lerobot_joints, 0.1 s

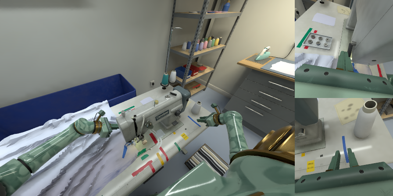R joints -5 21 50 84 79 -85 -34, 339 -586 63, 64 7 -76, 10 -99 0, 24. L joints 62 16 -84 62 -74 46 97, 514 -53 121, 2 -81 -58, -100 -6 4, 0. Torso joints 389. Base. Head -28 42. Camera 124 -39 673, 66 -35 -67, -47 -88 0
{"right_j1.pos": -4.6, "right_j2.pos": 21.2, "right_j3.pos": 50.4, "right_j4.pos": 84.2, "right_j5.pos": 79.2, "right_j6.pos": -85.2, "right_j7.pos": -34.4, "right_grip.pos": 22, "left_j1.pos": 61.5, "left_j2.pos": 16.3, "left_j3.pos": -84.1, "left_j4.pos": 62.1, "left_j5.pos": -73.9, "left_j6.pos": 45.8, "left_j7.pos": 97.3, "left_grip.pos": 0, "t1.pos": 389.2, "forward.pos": 0.0, "left.pos": 0.0, "turn_left.pos": 0.0, "pan.pos": -27.9, "tilt.pos": 41.9}

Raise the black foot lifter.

{"right_j1.pos": -4.5, "right_j2.pos": 21.4, "right_j3.pos": 50.4, "right_j4.pos": 83.9, "right_j5.pos": 79.4, "right_j6.pos": -85.3, "right_j7.pos": -34.3, "right_grip.pos": 22, "left_j1.pos": 62.9, "left_j2.pos": 17.3, "left_j3.pos": -84.4, "left_j4.pos": 64.4, "left_j5.pos": -74.0, "left_j6.pos": 46.6, "left_j7.pos": 99.0, "left_grip.pos": 5, "t1.pos": 389.4, "forward.pos": 0.2, "left.pos": -0.1, "turn_left.pos": 0.0, "pan.pos": -27.9, "tilt.pos": 41.9}
